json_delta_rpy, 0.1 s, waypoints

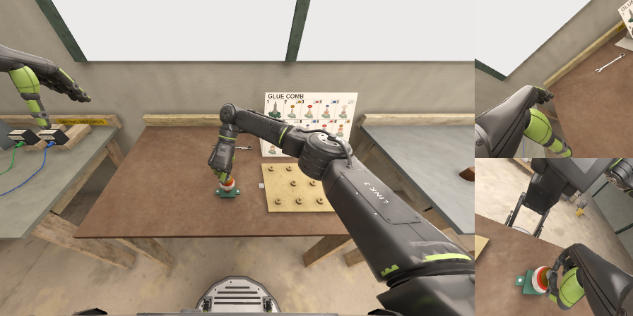R 458 42 94, 0 1 -100, -94 33 0, 5, tips 17 32 107, 18 60 108, 6 45 63, -11 43 56, -22 42 51. L 434 392 381, 0 0 -100, -100 0 0, 96, tips 15 12 123, 21 -106 124, 4 -106 125, -13 -107 122, -28 -104 102. Base. Head 0 46. Camera 104 3 562, 69 0 -72, 0 -100 0

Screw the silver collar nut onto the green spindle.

{"right": {"position": {"x": 1.0, "y": 1.4, "z": -1.5}, "rotation": {"roll": 0.3, "pitch": 0.3, "yaw": -0.5}, "grip": 0.00, "thumb": {"thumb_x": 0.4, "thumb_y": 3.7, "thumb_z": -2.6}, "index": {"index_x": 0.5, "index_y": -5.4, "index_z": -2.5}, "middle": {"middle_x": 0.0, "middle_y": -0.3, "middle_z": 0.2}, "ring": {"ring_x": 0.2, "ring_y": -0.1, "ring_z": -0.1}, "little": {"little_x": 0.6, "little_y": -0.5, "little_z": 0.3}}, "left": {"position": {"x": -0.2, "y": -0.7, "z": 0.3}, "rotation": {"roll": 0.1, "pitch": -0.1, "yaw": 0.0}}, "base": {"forward": 0.1, "left": 0.6, "turn_left": 0.0}, "head": {"pan": 0.6, "tilt": -0.1}}
